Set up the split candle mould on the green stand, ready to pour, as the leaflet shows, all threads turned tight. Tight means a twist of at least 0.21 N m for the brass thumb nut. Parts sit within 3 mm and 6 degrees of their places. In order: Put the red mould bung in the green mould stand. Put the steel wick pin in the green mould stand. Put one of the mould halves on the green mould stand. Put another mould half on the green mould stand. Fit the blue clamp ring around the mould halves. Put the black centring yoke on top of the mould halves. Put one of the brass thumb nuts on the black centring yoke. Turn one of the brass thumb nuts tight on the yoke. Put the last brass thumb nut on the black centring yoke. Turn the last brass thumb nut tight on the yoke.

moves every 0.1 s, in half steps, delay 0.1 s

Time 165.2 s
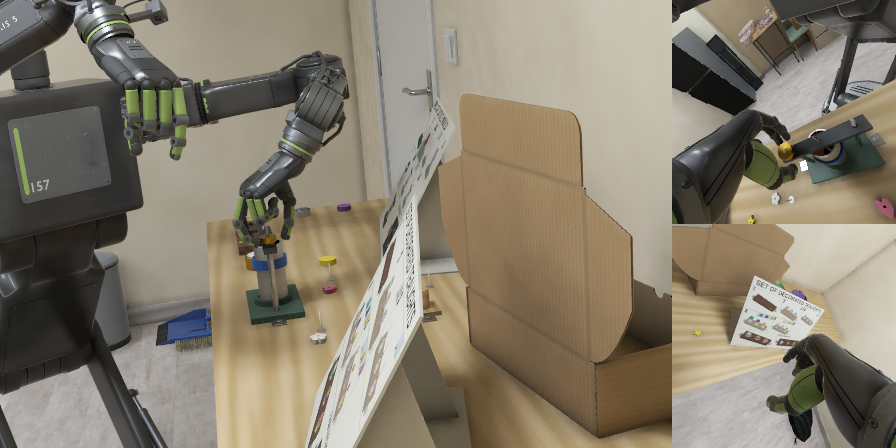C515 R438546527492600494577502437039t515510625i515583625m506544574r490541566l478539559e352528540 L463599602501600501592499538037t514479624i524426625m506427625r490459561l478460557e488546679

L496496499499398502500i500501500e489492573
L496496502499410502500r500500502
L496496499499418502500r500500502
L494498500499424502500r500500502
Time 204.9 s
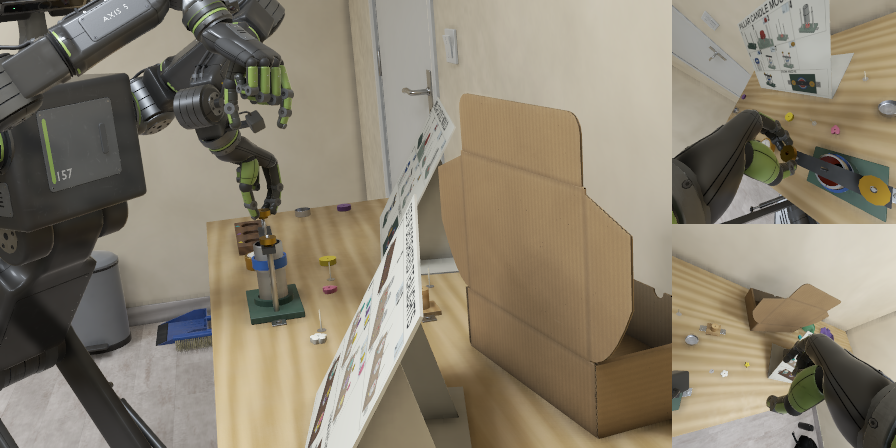C515 R468546566494600493592502460039t515510625i515583625m506544574r490541566l478539559e382527556 L459594629500600501441501420020t515473624i524438625m507438625r490457556l478458551e461512673

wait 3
L497498500
L494500500501500498500
L496502502
L499506502t502489497
L499508502
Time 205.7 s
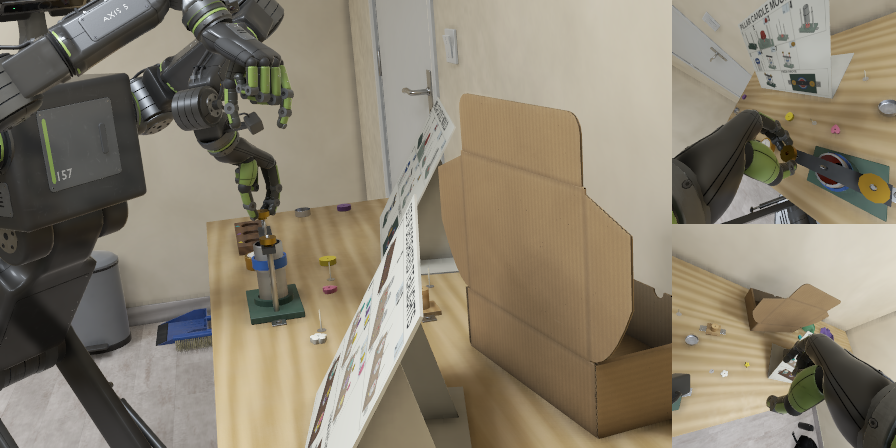C515 R468546566494600493592502460039t515510625i515583625m506544574r490541566l478539559e382527556 L458595629500600502441501420020t515473624i524438625m507438625r490457556l478458551e461512672

L499508502
L499510502
L499510502
L499506502
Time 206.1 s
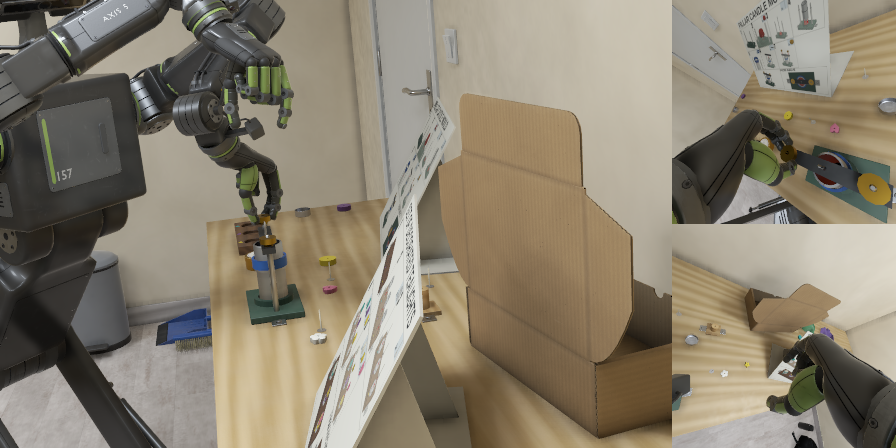C515 R468546566494600493592502460039t515510625i515583625m506544574r490541566l478539559e382527556 L458597629500600502441501420020t515473624i524438626m507438625r490457556l478458551e461514671

L499504502
L499504502
L499504502
L499498502
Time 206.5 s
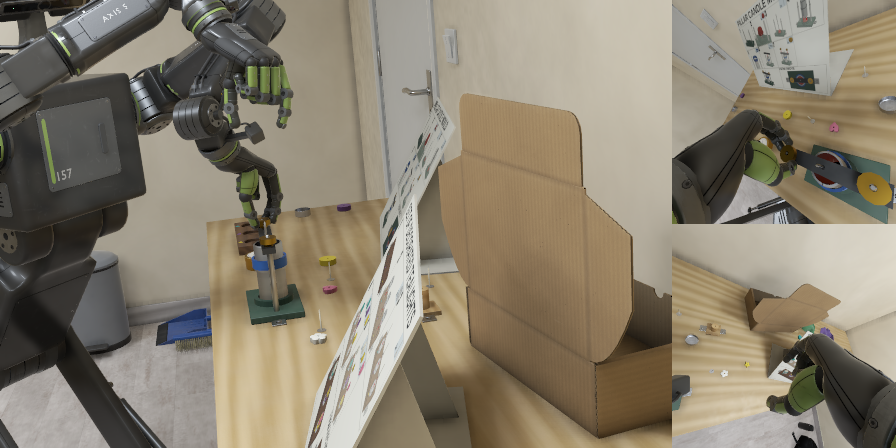C515 R468546566494600493592502460039t515510625i515583625m506544574r490541566l478539559e382527556 L458598629500600502441502420020t515473624i524438625m507438625r490457556l478458551e461515671

hold
hold
hold
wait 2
L500498500500546500500
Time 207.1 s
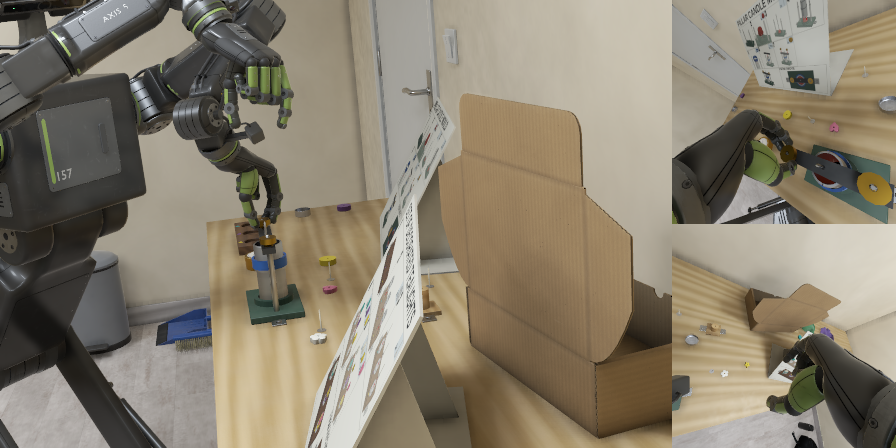C515 R468546566494600493592502460039t515510625i515583625m506544574r490541566l478539559e382527556 L458598629500600502441502420020t515473624i524438625m507438625r490457556l478458551e461514671

L502498501500592500500t503483496i498510497m499505498
L500498503498606499500t503480495i498511497m499506497e510484549
L500498500498606499500t503479494i498512496m500507497
L500498500500606500500t502479494i498513496e519492578
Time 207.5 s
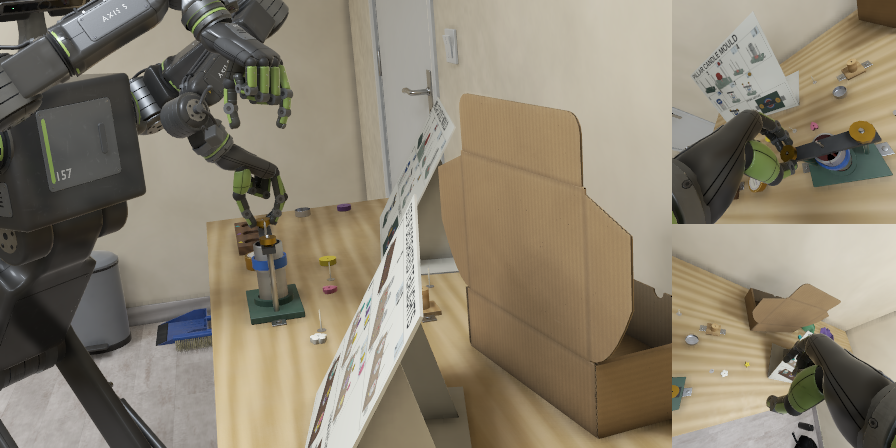C515 R468546566494600493592502460039t515510625i515583625m506544574r490541566l478539559e382527556 L458598629501600501404501472019t516472624i524438626m506439624r490457556l478458551e463512678

L500498500500606500500
L500498500498606499500e524512606
L500498500498604499500e529540616
L499498502500602497500
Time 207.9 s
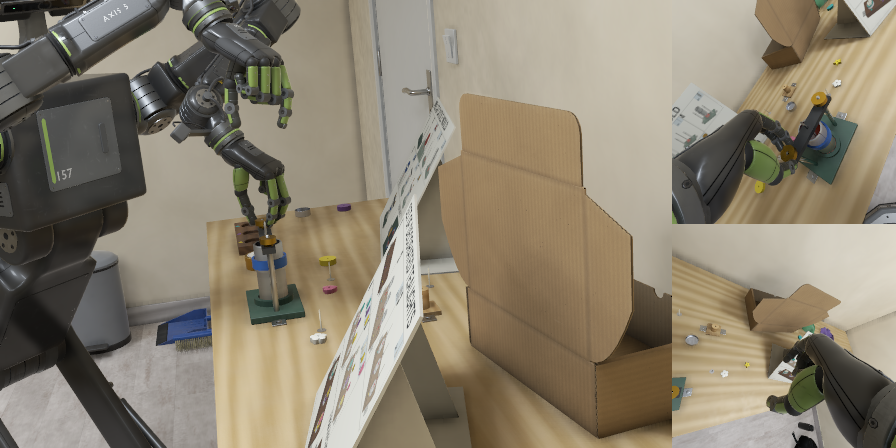C515 R468546566494600493592502460039t515510625i515583625m506544574r490541566l478539559e382527556 L458598629501600500414501550019t516472624i524438626m507439624r490457556l478458551e467512698

L499498502498598499500
L499498502500582500500
L499498502500566500500t500480494
L499500502500556500500
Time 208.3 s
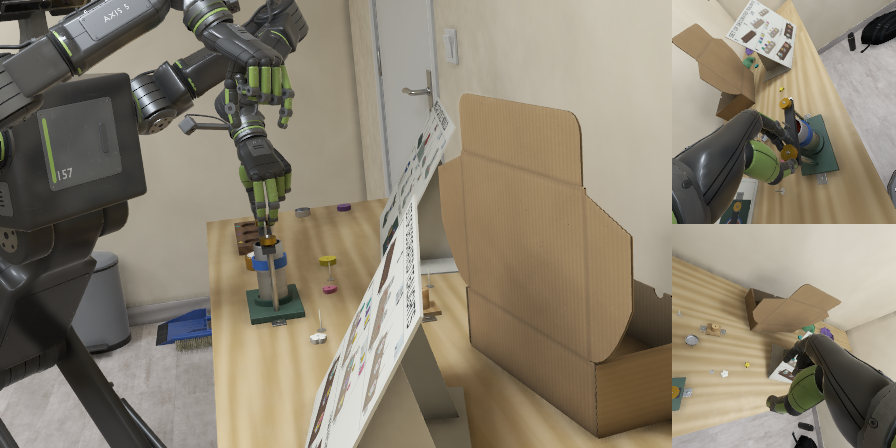C515 R468546566494600493592502460039t515510625i515583625m506544574r490541566l478539559e382527555 L458598629501600499465501594019t517472624i524437626m507439625r490457556l478458551e470519719

L500500500500552500500
L500498500500550500500e505520510
L500498500500552500500e517552515
L500498500500552500500e522568511
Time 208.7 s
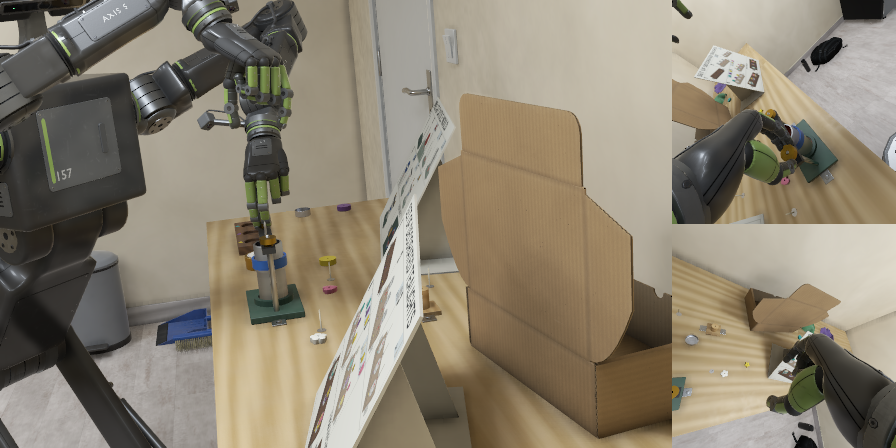C515 R468546566494600493592502460039t515510625i515583625m506544574r490541566l478539559e382527555 L458598629501600499505501600019t516472624i524437626m507438625r490457556l478458551e469521723

L500498500502552501500e521568503
L500498500502562501500e522574490
L500500500502576501500e524576470
L502500501502588501500
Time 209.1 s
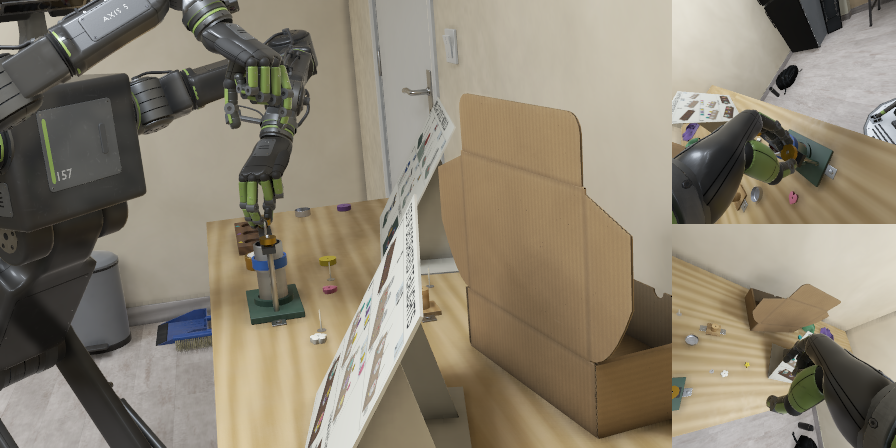C515 R468546566494600493592502460039t515510625i515583625m506544574r490541566l478539559e382527556 L458598628501600498548501587019t516471624i524437626m507438625r490457556l478458551e474536724

L499500502502600501500
L499500502501606498500t501482495i497516495e514520408
L499500502503610500500
L499500502503610500500t500489497i498511497m499506498e500504394
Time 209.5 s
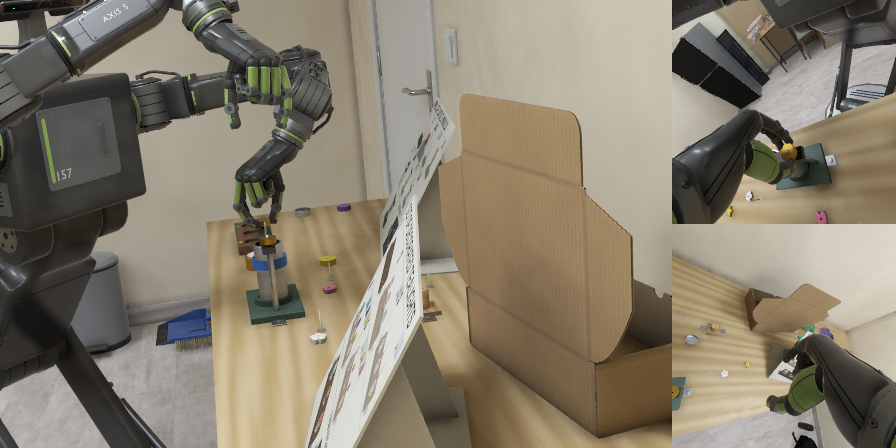C515 R468547566494600493592502460039t515510625i515583625m506544574r490541566l478539559e382527556 L458598628500600498595501530019t516470624i525436626m507437625r490457556l478458551e478545710

L497500503503610500500t500497499i500503499m500502499
L497500503503582500500t500502500i500498500m500499500
L499500502503500500500t501503500i500496500m501497500e499500492
L499498502502426501500t500506500i500492500m500493500r500501501l500500501e506496556
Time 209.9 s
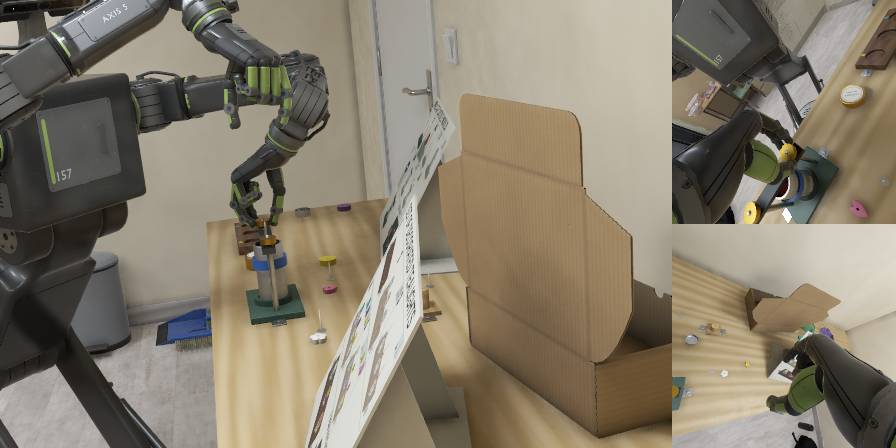C515 R468546566494600493592502460039t515510625i515583625m506544574r490541566l478539559e382527556 L458599628499600499595501468022t516473624i525435626m506436625r490457556l478458551e477546691

L499496504500396503500t500508500i499490499m500491500r500502504l500501504
L499496504500390503500t499504500i499494499r500501503l500501503e499496598
L497496500499390502500i499499499m500497500r500501506l501502505
L496494499497394503500l501500503e487484584
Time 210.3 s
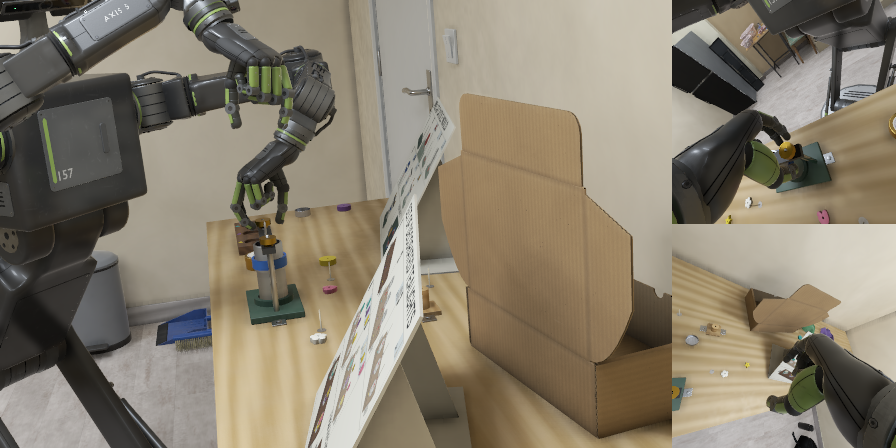C515 R468547567494600493592502460039t515510625i515583625m506544574r490541566l478539559e382527555 L459599629500600498591501542038t515479624i524426625m507427625r490458559l478459554e478545708

L496494499499404504500m500501500r500500504l500500503
L496496499499414504500i500501500r500500502l500500502e483466549
L496496499499424502500r500500502
L496496499499430502500
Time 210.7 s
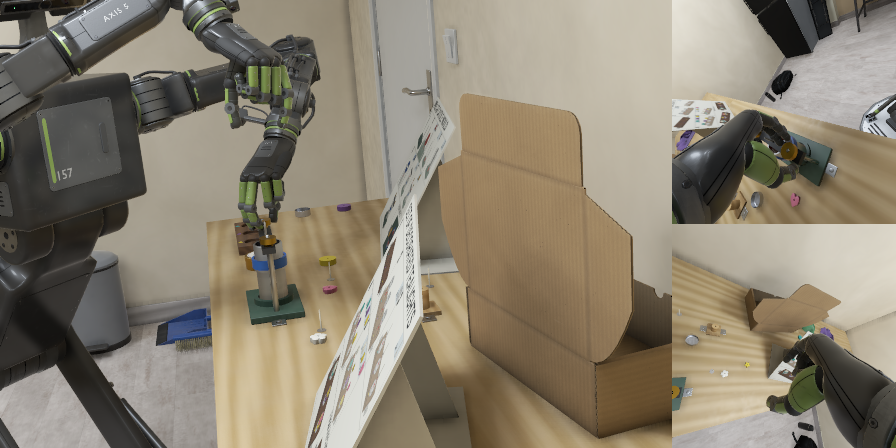C515 R468546566494600493592502460039t515510625i515583625m506544574r490541566l478539559e382527555 L459599629500600498542502591036t515479624i524427625m507428625r490459564l478460558e475539723

L496498499499434502500l501500501
L496498499499438502500r500501501
L497498500500436503500e501498493
L497498500502430501500l500501501
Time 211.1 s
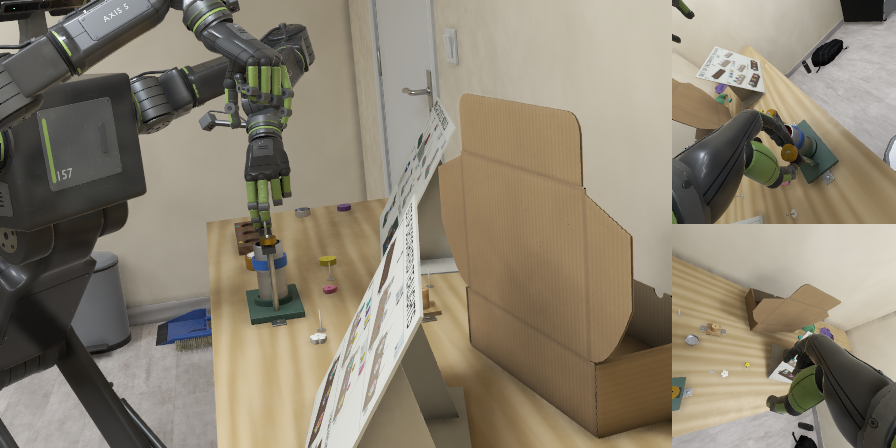C515 R468546566494600493592502460039t515510625i515583625m506544574r490541566l478539559e382527556 L458599629501600497494503600036t515479624i524428625m507428625r490460566l479460559e472533727

L498496499500426500500
L498496499499420502500
L498498499499410502500e512484423
L498498499502402501500
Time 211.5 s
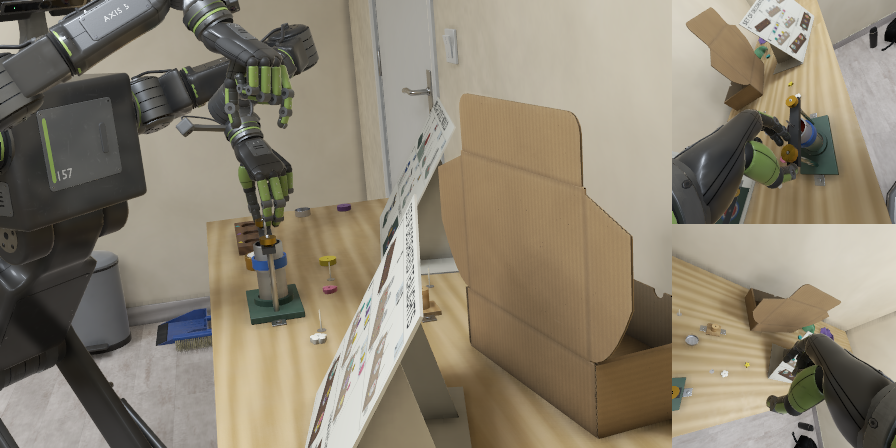C515 R468546566494600493592502460039t515510625i515583625m506544574r490541566l478539559e382527556 L459599629500600498440502580036t515479624i524428625m507428625r490460566l478461560e474533720

L496498499502394501500e502478377
L496500499502392501500
L497498500502392501500e486490386
L496498502503392503500e471468397
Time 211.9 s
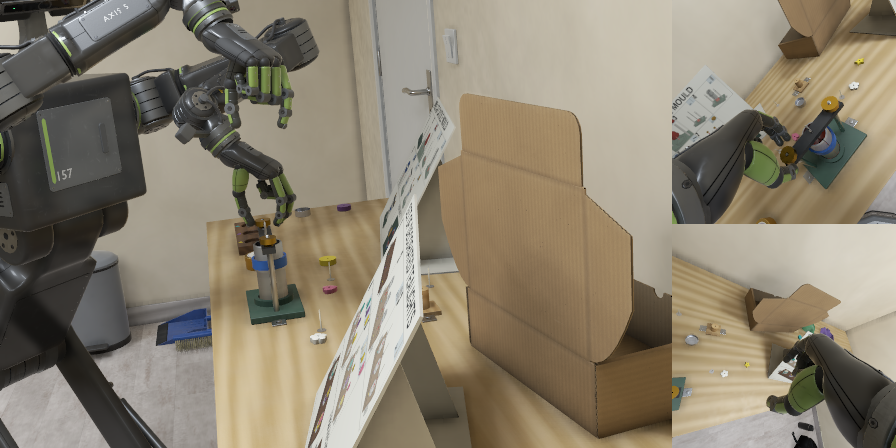C515 R468546566494600493592502460039t515510625i515583625m506544574r490541566l478539559e382527556 L459599628501600498401501513036t515479624i524428625m507428625r490460566l478461560e475529696

L495498503503392503500t500498500i500502500m500502500e457444409
L496498502502390504500t500495500i500504500m500505500e451442422
L496498502502392504500t500495500i500504500e455456436
L497498500502424501500t500495500i500504500m500505500
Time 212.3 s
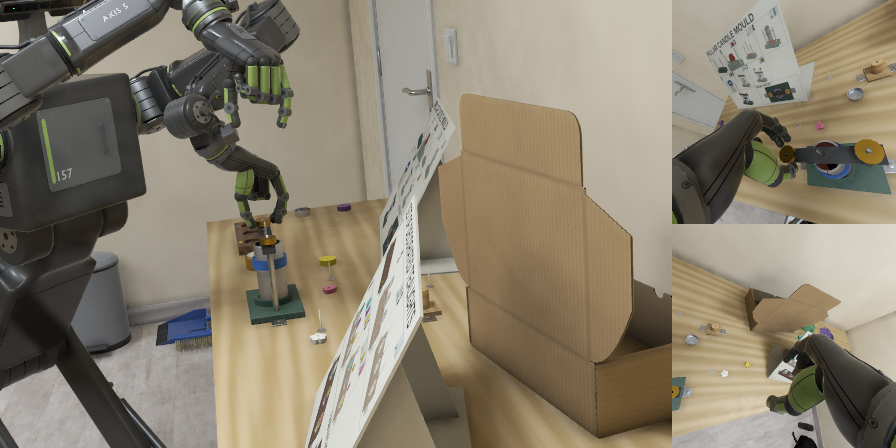C515 R468546566494600493592502460039t515510625i515583625m506544574r490541566l478539559e382527556 L458599629500600499423500436030t515476624i524430625m507431625r490460566l478461560e467520677

L497496500502468501500t500496500i500504500m500505500e490496484
Lt500496500i500504500m500505500
Lt500501500i500504500m499500500
L499498502500502500500i500505500
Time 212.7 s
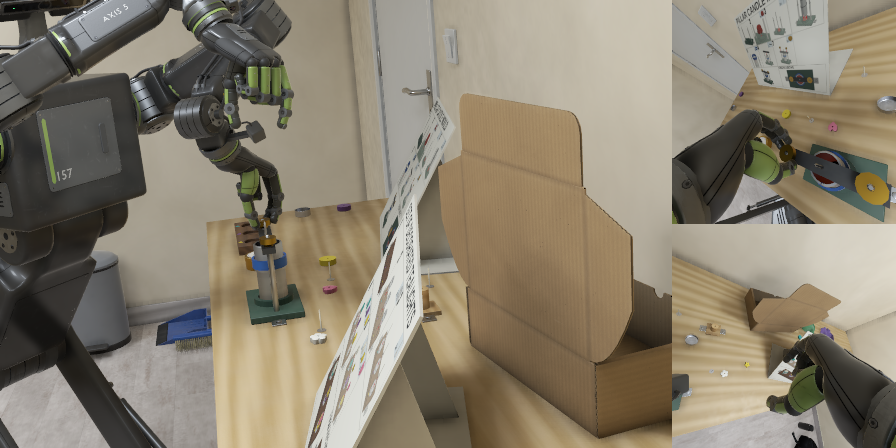C515 R468546566494600493592502460039t515510625i515583625m506544574r490541566l478539559e382527556 L458598629500600500441500419023t515473625i524435625m507435626r490460566l478461560e463517672

L499498502498534499500i500505500m500499499
L499500502498578499500t500493499i500501499m500504499l501500499
L497498503500602500500t501488497i499503498m500506498r500499498l501499498e509482545
L497498503500606500500t501482495i499506497m500509497r500500497l501500497
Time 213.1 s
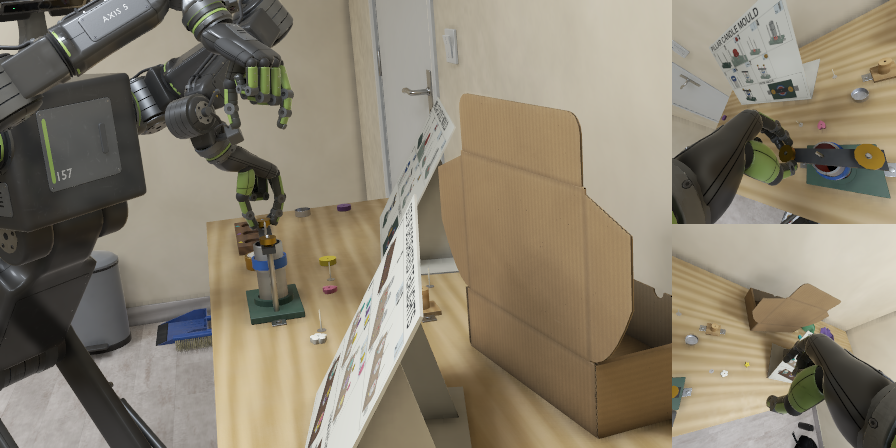C515 R468546566494600493592502460039t515510625i515583625m506544574r490541566l478539559e382527555 L458599629500600500415500447021t516473625i524437625m506436625r490460566l479461559e464516675

L499498504500608500500t500480493i498509497m500509496r500500497l501500497
L499496504498608499500r500500497l501500497e520500592
L500496503500608497500t499481494r500500497
L500496503500608497500m499509497r500500497l500500498e519520615
